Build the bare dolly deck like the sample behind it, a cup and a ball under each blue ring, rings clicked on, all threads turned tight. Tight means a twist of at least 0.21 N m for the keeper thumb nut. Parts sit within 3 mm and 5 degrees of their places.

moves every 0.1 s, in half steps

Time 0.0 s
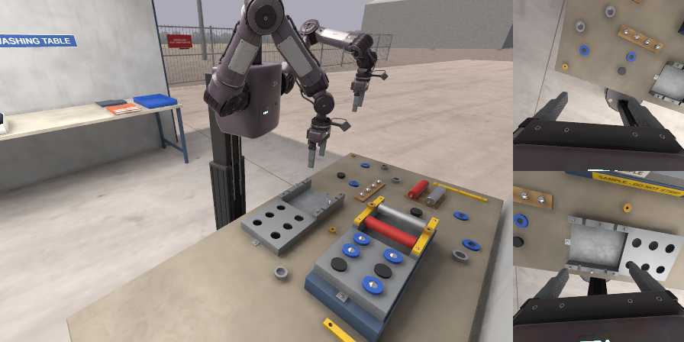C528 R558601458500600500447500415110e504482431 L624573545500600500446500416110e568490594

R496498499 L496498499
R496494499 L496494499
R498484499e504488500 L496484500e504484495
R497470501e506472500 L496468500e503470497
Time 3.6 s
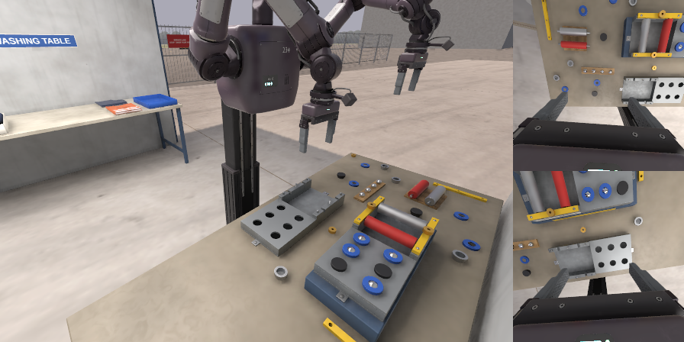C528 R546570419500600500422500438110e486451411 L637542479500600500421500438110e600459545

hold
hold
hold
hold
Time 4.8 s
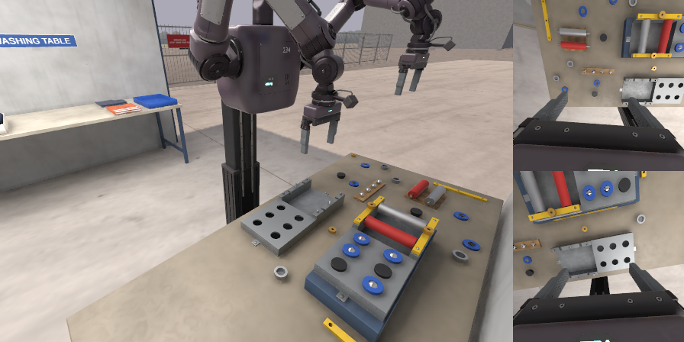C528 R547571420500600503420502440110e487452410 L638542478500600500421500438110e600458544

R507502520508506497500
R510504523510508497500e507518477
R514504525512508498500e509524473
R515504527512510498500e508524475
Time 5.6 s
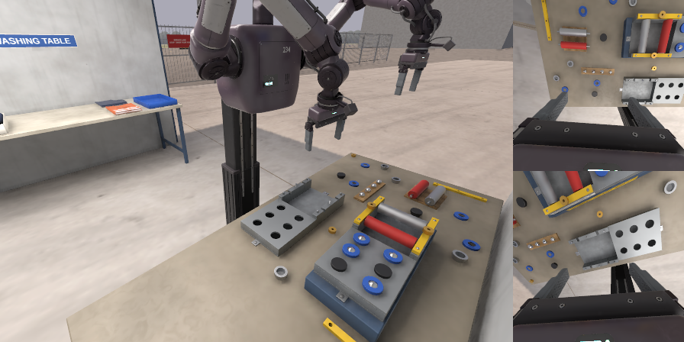C528 R555573433506597522411515456110e488461400 L638542479500600500421500438110e600458544

R523500539520518497500e506540468
R525498540522520498500e506544468
R527494539524522499500e505548465
R528492537528524500500e503552465
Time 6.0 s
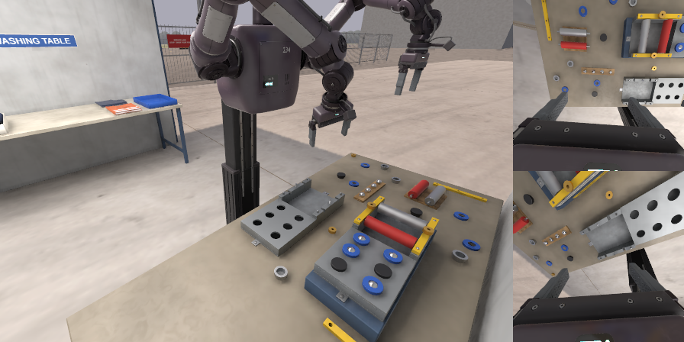C528 R562572441512592537406522474110e489470393 L638542479500600500421500438110e600458544

R529492535529528503500e501556466
R530490532529530503500e500560468
R532486528531532504500e496560468
R532484523532534506500e495566470
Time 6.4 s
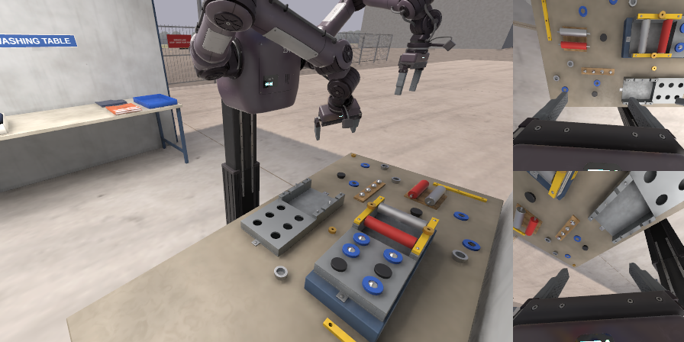C528 R569570448519582553402521502110e488482385 L638542479500600500421500438110e600458544

R532486517534534507500e492572471
R535486510535536510500e491572475
R534486501536540512500e484574476
R533488494537540515500e479578477
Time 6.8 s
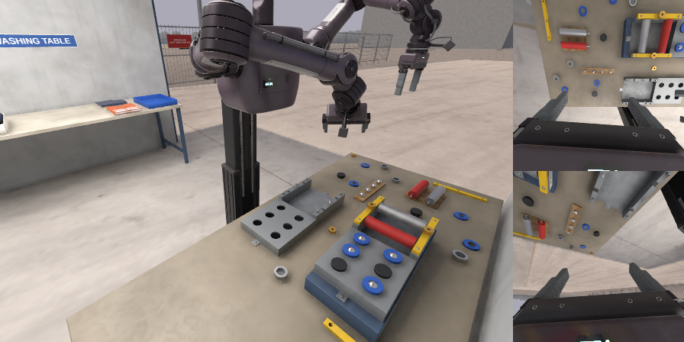C528 R577567449530568567406508534110e486497379 L638542479500600500421500438110e600459544

R531492482539542516500e476578484
R528498473540544518500e473578487
R526504463541544521500e471582493
R521512452542546523500e469582496
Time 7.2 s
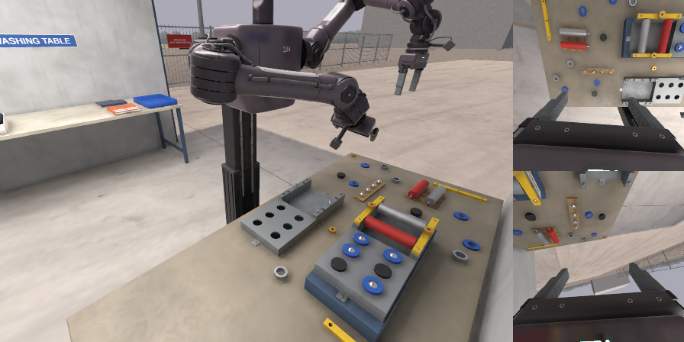C528 R584567443542554573421483559110e479514377 L637542479500600500421500438110e601458544

R517520442543546526500e462578502
R509528435545548527500e457576506
R500540429546548529500e454574512
R495546431545546529500e457572517
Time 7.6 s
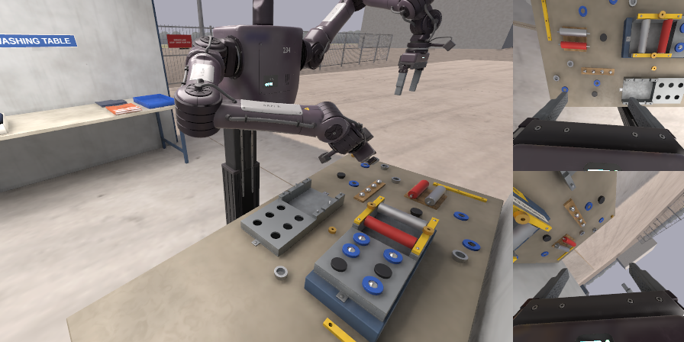C528 R587575427560539570457442569110e469531378 L638542479500600500421500438110e600459544

R497536449544538524500e465570523
R507512481542528513500e480572529
R524478516541518499500e498576538
R536446538540512486500e512580546
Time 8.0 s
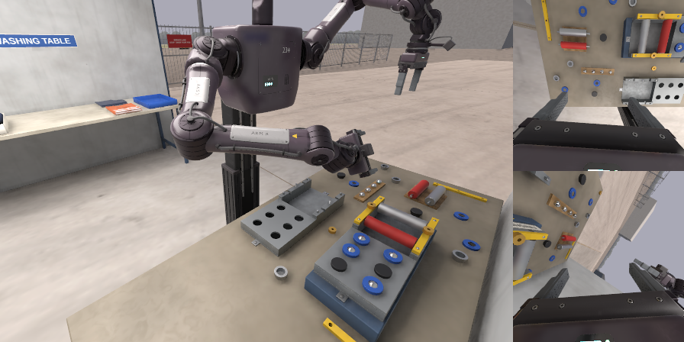C528 R589577424570524567474421555110e464547384 L637542478500600500421500438110e600459544

R540426540540510480500e517582554
R533420524541512478500e516582562
R522422498543516478500e510580571
R511432472544520481500e505574579
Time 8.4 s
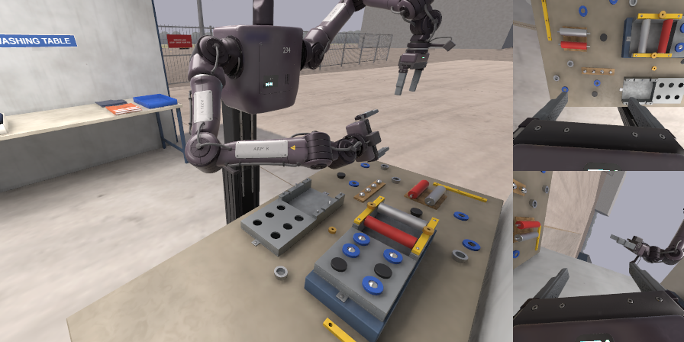C528 R597559428578488561465411528110e466565398 L638542479499600500421500438110e600459544

R501446449544524481500e500570586
R488464428545528484500e495564593
R475486411546532488500e490556600
R459510398547536491500e488546605
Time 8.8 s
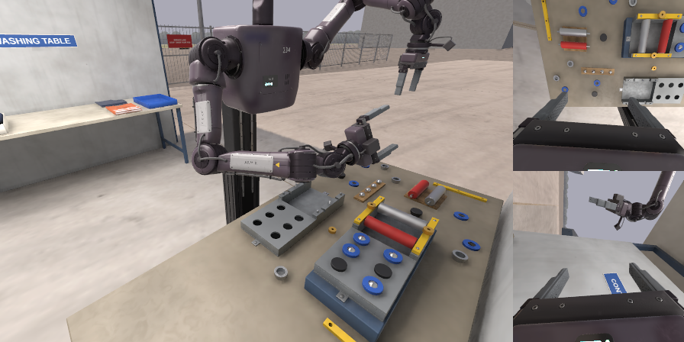C528 R594553411587463534459409506110e464579418 L638542479500600500421500438110e600459544

R443538385547540495500e484538610
R433570361557544508500e484528605
R436594343574542525500
R449594346582536531500e496508548
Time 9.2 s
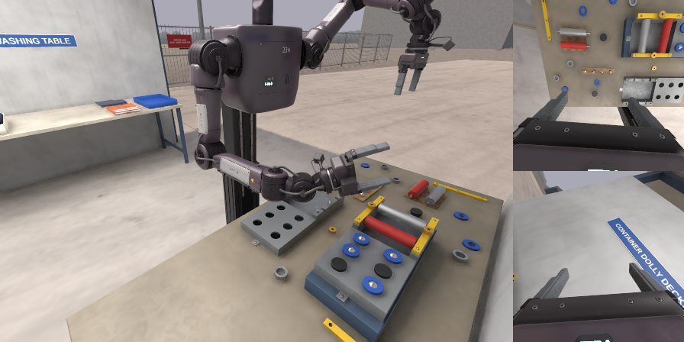C528 R583567384594466494465409479110e460585440 L637542479500600500421500438110e600458544

R461580361583532529500e503502519
R462570375582532522500e505500504
R454562385580536515500e505500498
R440560392583542507500e504500495
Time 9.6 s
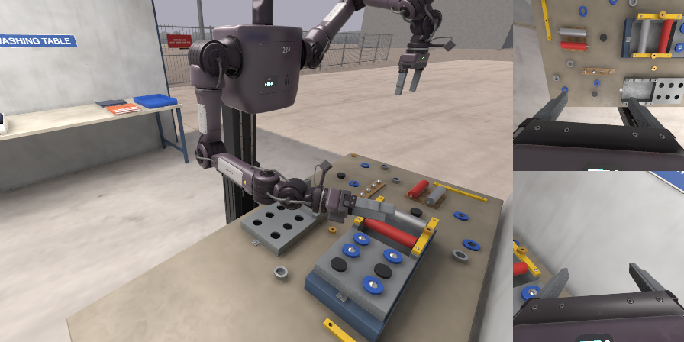C528 R572586353589502455466436431110e460586442 L638542478500600500421500438110e600458544

R427556402582546500500e504500495
R416556413579550495500e506500496
R410554423577554490500e508500497 L496498500
R405554436573560484500e506500496
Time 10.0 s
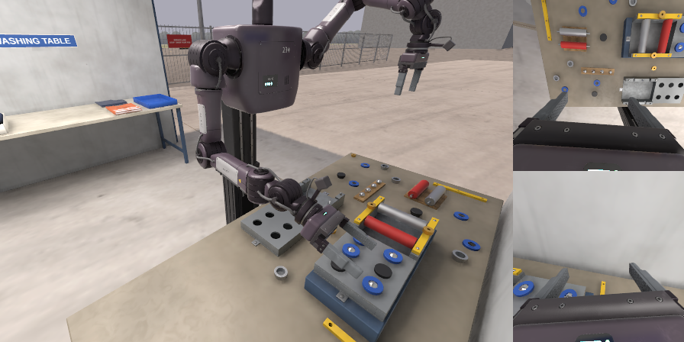C528 R554598334567532434435484426110e461586442 L637542479500600500421500438110e600459544

R402552450570562481500e506500496
R399552462566564479500e506500496
R398546474563566478500e507500494
R401544489560568474500e504500495
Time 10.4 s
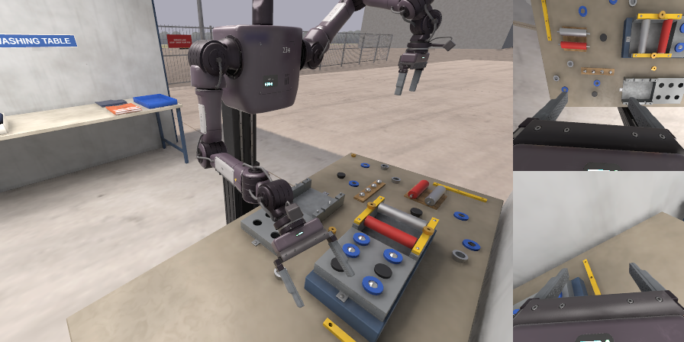C528 R532610327541558430409525468110e461586442 L638542478500600500421500438110e600459544

R404540498555570475500e504500495
R409538507551572475500e505500493
R414534515547572474500e503498493
R421532525545572475500e500498494
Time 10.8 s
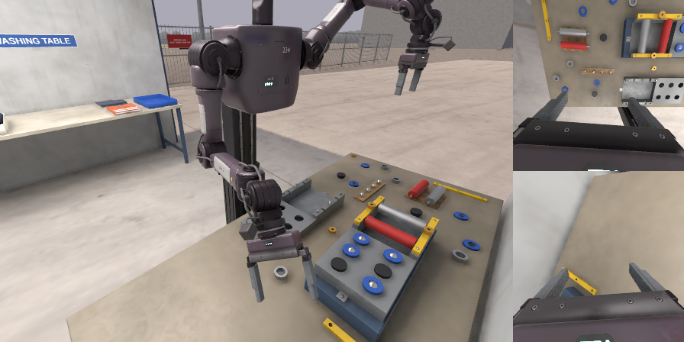C528 R513618329518578440416544532110e462586442 L638542478500600500421500438110e600458544

R427528531542570476500e501500492
R437522535539568479500e503500493
R441518539536568480500e503498493
R449516542535566482500e501498492
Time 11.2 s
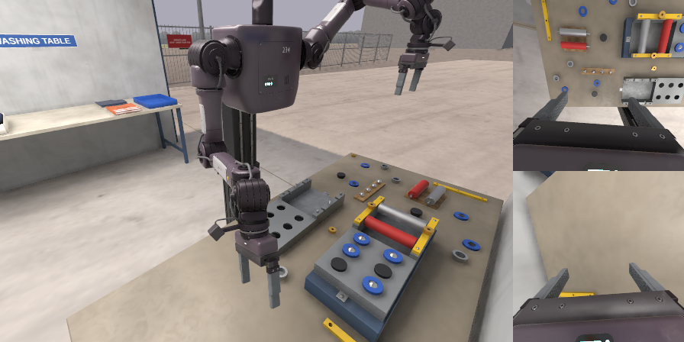C528 R500623337506591459454539580110e462586442 L637542478500600500421500438110e600458544

R456514545533564483500e501500492
R463510543530562484500e501500492
R470508544529558486500e501500492
R475504542530554488500e503498488
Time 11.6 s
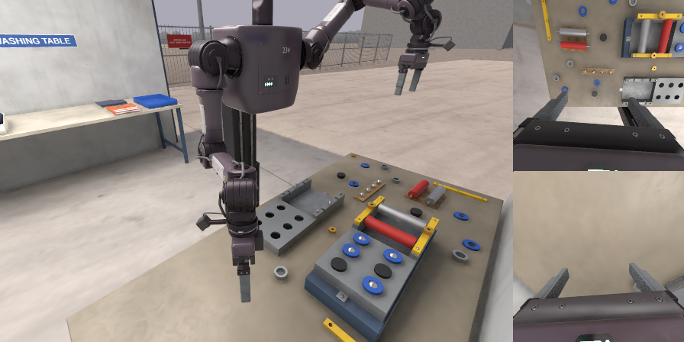C528 R492625347502598480499520598110e463586442 L637542478500600500421500438110e600459544

R480504539532548491500e506498485
R489504528530534495500
R501504509522506498500
R508504486512480503500
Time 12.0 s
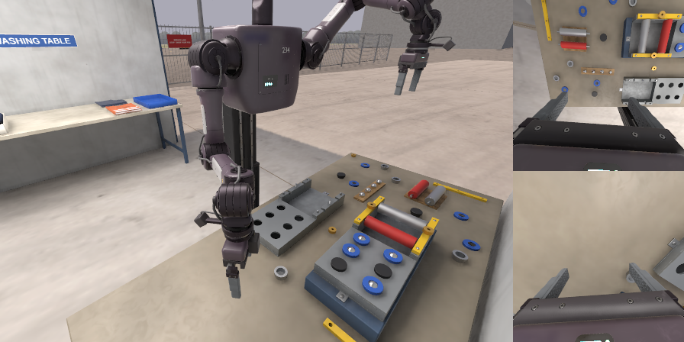C528 R491626350503600498515501599110e465585437 L637542478500600500421500438110e600459544

R512504477505466504500
R510504474501464503500
R509502478499466502500
R507500481499470502500
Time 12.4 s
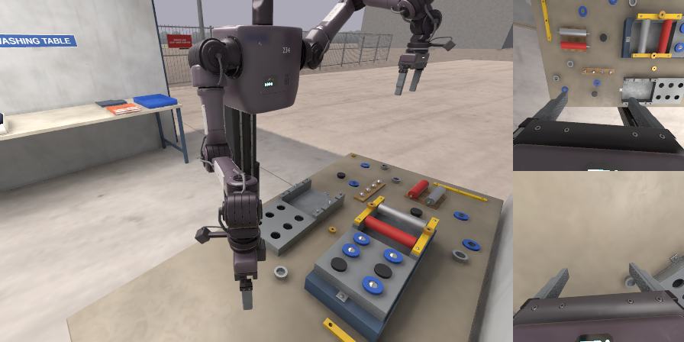C528 R494627345501600500492500600110e467584431 L638542478500600500421500438110e600459544

R506500485499474502500
R505500487500480500500
R504500489500484500500
R504500491498488499500
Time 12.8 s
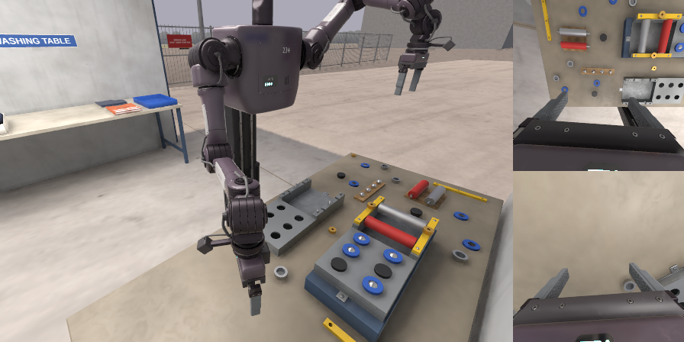C528 R495627342500600501476499597110e469583428 L637542478500600500421500438110e600459544

R502500494498492499500
R500500500500496500500
hold
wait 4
R495498502
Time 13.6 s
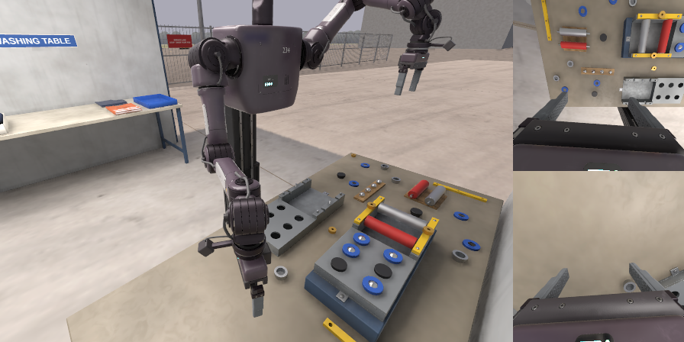C528 R496627341500600500472500596110e469583428 L637542478500600500421500438110e600459544

hold
hold
hold
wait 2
L499500497498500499500
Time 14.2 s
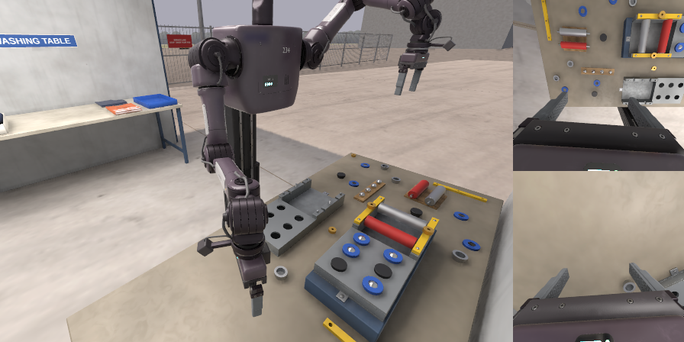C528 R495627342500600500472500596110e469583428 L637542478500600500421500438110e600459544

L502502494496500499500
L503502493493502497500
L506504490491502496500e515520510
L508504486489502496500e520526510
